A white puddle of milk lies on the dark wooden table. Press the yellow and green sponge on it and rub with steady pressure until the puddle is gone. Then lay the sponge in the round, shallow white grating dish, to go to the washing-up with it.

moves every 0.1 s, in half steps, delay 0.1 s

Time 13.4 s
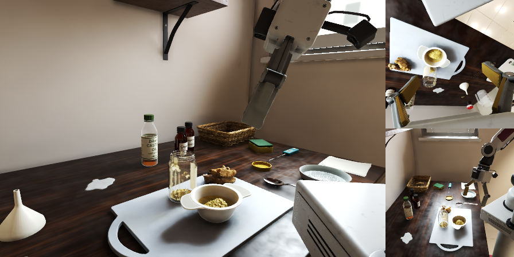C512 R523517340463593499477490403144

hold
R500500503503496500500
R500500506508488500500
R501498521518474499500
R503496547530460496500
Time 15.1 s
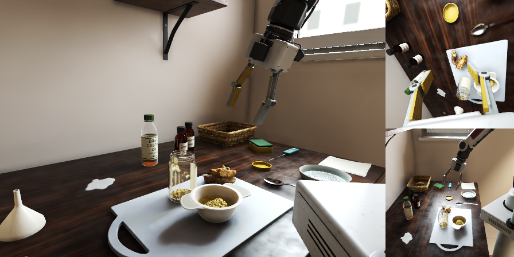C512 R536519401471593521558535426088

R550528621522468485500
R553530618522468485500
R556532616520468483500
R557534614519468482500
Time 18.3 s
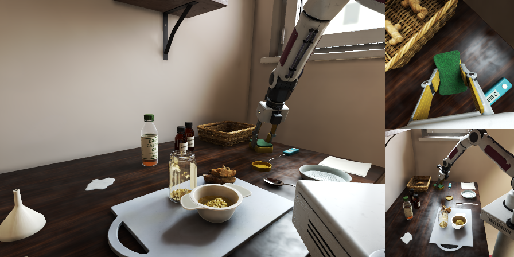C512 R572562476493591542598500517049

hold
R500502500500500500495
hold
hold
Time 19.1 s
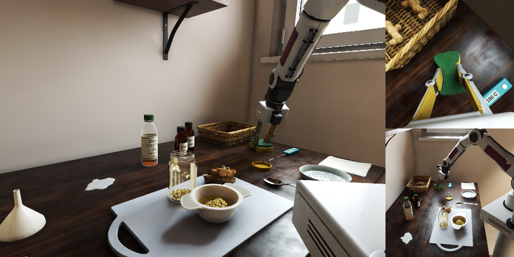C512 R572562476493590542598500517033

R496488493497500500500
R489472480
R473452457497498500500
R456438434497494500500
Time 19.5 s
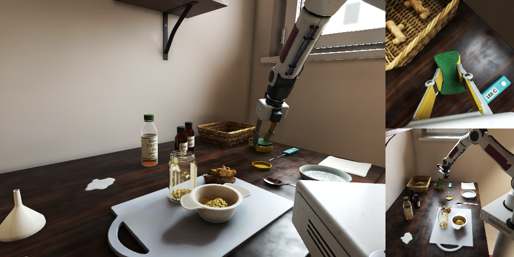C512 R571559474493591541598500517036

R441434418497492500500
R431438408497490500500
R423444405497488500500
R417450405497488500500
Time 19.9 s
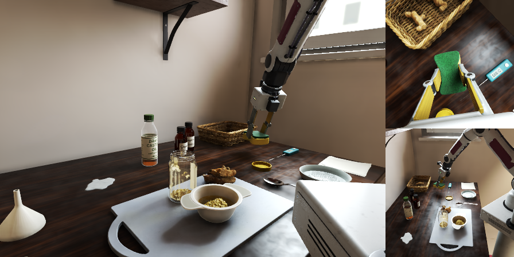C512 R560548460491591540598500522043

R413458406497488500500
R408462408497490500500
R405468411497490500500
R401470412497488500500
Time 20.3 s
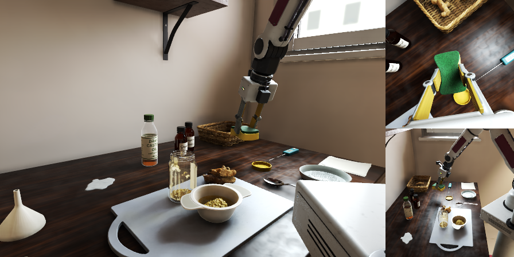C512 R545540443489591539596500529044

R398476415497488500500
R394480416500488500500
R391486419500488500500
R388490422499488501497
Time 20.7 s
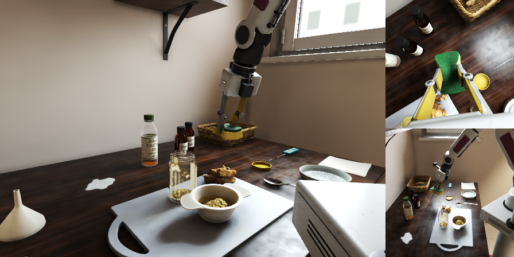C512 R526535428486592538594499535036

R387494426499488501500
R385498430499488501500
R382504433499488501500
R382508436499488501500
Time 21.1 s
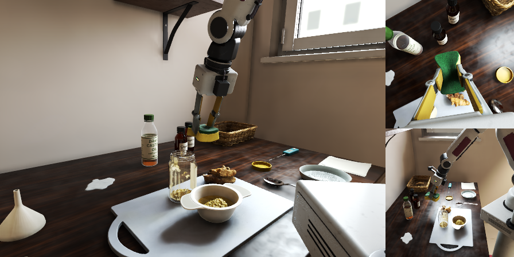C512 R506534415484592536591499542035

R378512440499486501500
R379516444500486500500
R378520448501486501500
R378526451501488501500
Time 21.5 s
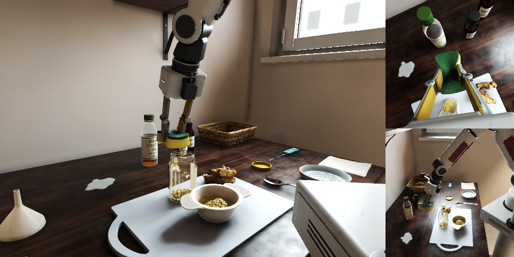C512 R484537404481592535587499549035

R376530455500488503500
R375536459500488503500
R378542465500486503500
R379548469500486503500
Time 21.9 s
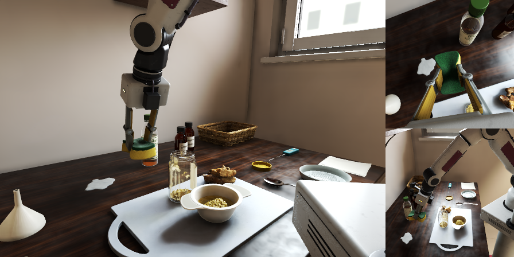C512 R462542396478592534583499555035

R389552477503486503500
R403554483503486503500
R432548490503488503500
R460538496501492504500
